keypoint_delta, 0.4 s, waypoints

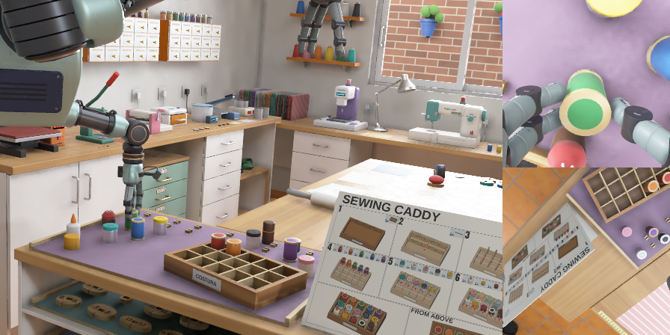R 146 22 1303, 0 100 0, -36 0 93, 126, tips 0 -75 146, 12 74 147, -12 74 147. L -306 534 1747, 1 100 0, -6 0 -100, 33, tips 0 26 146, 12 -23 147, -12 -24 147. Base. Camera 1436, 2 21 98, 100 -7 0

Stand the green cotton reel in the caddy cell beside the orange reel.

R500500500500500500500500500t500500500i500500500m500500500 L500494500501499517499499484t500490497i500505498m500509497 B500500500
